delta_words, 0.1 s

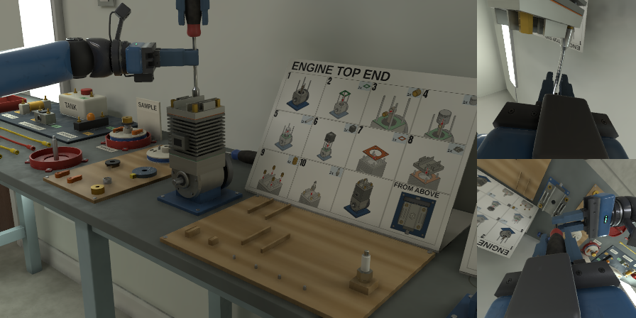R -87 66 1055, 0 100 0, -100 0 -4, 33. L -90 139 1054, 100 0 7, -7 0 100, 16. Base. Camera 415, 0 31 95, 100 0 0

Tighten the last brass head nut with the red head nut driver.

R right 0 open 15 L right 0 B500500500
